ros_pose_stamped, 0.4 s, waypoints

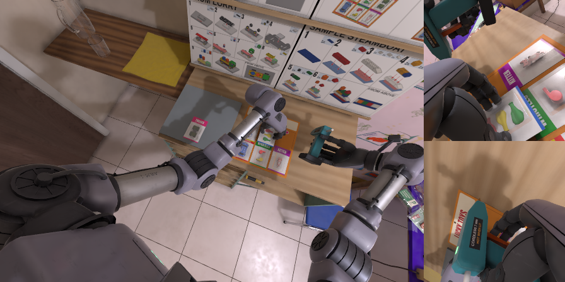R 638 -101 150, -9 99 -4, 7 -3 -100, 46, tips 14 27 124, 24 87 125, 5 88 126, -14 81 122, -35 81 110. L 595 54 41, -1 1 -100, -33 94 1, 37, tips 15 -19 124, 23 -72 125, 5 -72 125, -12 -43 55, -28 -40 51. Base. Camera 202 37 744, 27 24 -93, 66 -75 0
right_pose: {position: {x: 0.6380, y: -0.1011, z: 0.1500}, orientation: {x: -0.718, y: -0.059, z: 0.008, w: 0.694}}
right_gripper: {position: 0.0459}
right_thumb: {thumb_x: 0.0143, thumb_y: 0.0266, thumb_z: 0.1238}
right_index: {index_x: 0.0241, index_y: 0.0868, index_z: 0.1254}
right_middle: {middle_x: 0.0050, middle_y: 0.0882, middle_z: 0.1257}
right_ring: {ring_x: -0.0138, ring_y: 0.0810, ring_z: 0.1218}
right_little: {little_x: -0.0353, little_y: 0.0814, little_z: 0.1095}
left_pose: {position: {x: 0.5945, y: 0.0541, z: 0.0414}, orientation: {x: 0.168, y: -0.986, z: -0.005, w: 0.004}}
left_gripper: {position: 0.0371}
left_thumb: {thumb_x: 0.0147, thumb_y: -0.0195, thumb_z: 0.1241}
left_index: {index_x: 0.0227, index_y: -0.0716, index_z: 0.1251}
left_middle: {middle_x: 0.0050, middle_y: -0.0716, middle_z: 0.1254}
left_ring: {ring_x: -0.0118, ring_y: -0.0431, ring_z: 0.0553}
left_little: {little_x: -0.0278, little_y: -0.0402, little_z: 0.0506}
base: {forward: 0.0000, left: 0.0000, turn_left: 0.000}

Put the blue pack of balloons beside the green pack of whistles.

right_pose: {position: {x: 0.6379, y: -0.1019, z: 0.1506}, orientation: {x: -0.718, y: -0.061, z: 0.011, w: 0.693}}
right_gripper: {position: 0.0441}
right_thumb: {thumb_x: 0.0144, thumb_y: 0.0266, thumb_z: 0.1241}
right_index: {index_x: 0.0240, index_y: 0.0848, index_z: 0.1255}
right_middle: {middle_x: 0.0050, middle_y: 0.0859, middle_z: 0.1255}
right_ring: {ring_x: -0.0137, ring_y: 0.0810, ring_z: 0.1218}
right_little: {little_x: -0.0349, little_y: 0.0816, little_z: 0.1095}
left_pose: {position: {x: 0.5945, y: 0.0541, z: 0.0334}, orientation: {x: 0.168, y: -0.986, z: -0.004, w: 0.003}}
left_gripper: {position: 0.0227}
left_thumb: {thumb_x: 0.0166, thumb_y: -0.0340, thumb_z: 0.1216}
left_index: {index_x: 0.0217, index_y: -0.0643, index_z: 0.1235}
left_middle: {middle_x: 0.0050, middle_y: -0.0640, middle_z: 0.1224}
left_ring: {ring_x: -0.0116, ring_y: -0.0422, ring_z: 0.0561}
left_little: {little_x: -0.0273, little_y: -0.0393, little_z: 0.0514}
base: {forward: -0.0005, left: -0.0001, turn_left: -0.001}
